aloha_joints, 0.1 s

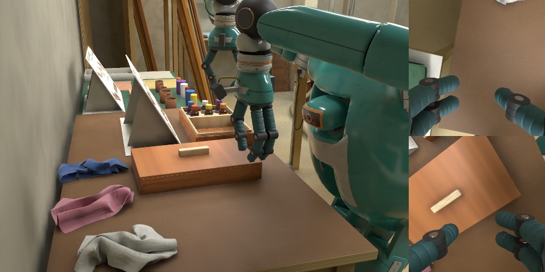R joints 117 65 -65 114 117 -101 -71, 381 -132 270, 0 -1 -100, -86 50 0, 37, tips 0 -27 146, 12 27 147, -12 27 147. L joints 106 76 -66 106 -73 100 -24, 451 238 228, 1 0 -100, 16 -99 0, 35, tips 0 27 146, 12 -25 147, -12 -26 147. Torso joints 454. Base. Camera 716 874 502, -25 -90 -34, -96 27 0
[1.843, 1.320, -1.149, 1.847, -1.268, 1.743, -0.426, 0.28, 0.000, 0.027, 0.146, 0.012, -0.025, 0.147, -0.012, -0.026, 0.147, 2.038, 1.136, -1.135, 1.985, 2.033, -1.759, -1.238, 0.29, 0.000, -0.027, 0.146, 0.012, 0.027, 0.147, -0.012, 0.027, 0.147, 0.454, 0.000, 0.000, 0.000]

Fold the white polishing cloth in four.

[1.828, 1.237, -1.165, 1.767, -1.316, 1.727, -0.487, 0.28, 0.000, 0.027, 0.146, 0.012, -0.025, 0.147, -0.012, -0.025, 0.147, 2.038, 1.137, -1.135, 1.985, 2.033, -1.759, -1.239, 0.29, 0.000, -0.028, 0.146, 0.012, 0.026, 0.147, -0.012, 0.027, 0.147, 0.454, 0.000, 0.000, 0.000]
